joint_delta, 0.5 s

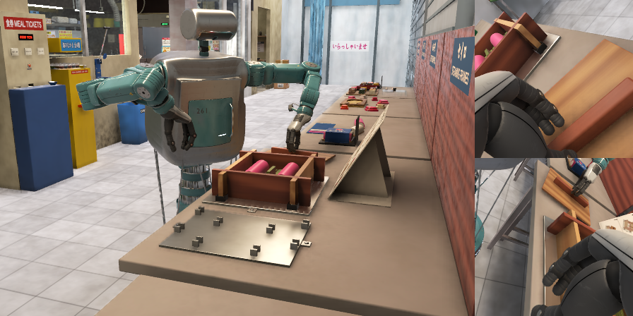R joints 88 59 -68 85 118 -91 -74, 492 -303 147, 0 0 -100, -19 98 0, 24, tips 15 27 124, 21 66 125, 4 66 125. L joints 90 92 -99 136 92 -41 -28, 343 272 43, 0 0 -100, -44 90 0, 30, tips 15 -24 124, 21 -69 125, 4 -69 125. Torso joints 232. Base. Camera 1740 -884 456, -82 52 -25, 54 84 0

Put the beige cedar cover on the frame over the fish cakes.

R500500500500500500500499t500499500i500500500m500500500 L482490487490480524499470t501479495i500516497m500510498 B500500500
